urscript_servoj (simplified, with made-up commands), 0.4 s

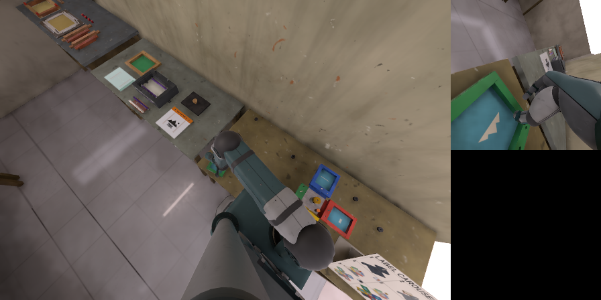R joints -77 86 93 -41 -32, 178 499 840, 35 8 -93, -22 98 0, 19, tips 15 23 124, 16 70 125, 6 43 74. Torso joints 928. Base. Camera -18 210 1853, 27 24 -93, 66 -75 0
servoj([-1.3491, 1.5095, 1.6151, -0.7096, -0.5638])
rq_move(205)
set_thumb([0.015, 0.023, 0.124])
set_index([0.016, 0.070, 0.125])
set_middle([0.006, 0.043, 0.074])
set_torso([0.928])
set_base([0.000, 0.000, 0.0000])

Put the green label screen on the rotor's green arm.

servoj([-1.3477, 1.5775, 1.5406, -0.7042, -0.5648])
rq_move(224)
set_thumb([0.015, 0.026, 0.125])
set_index([0.016, 0.069, 0.125])
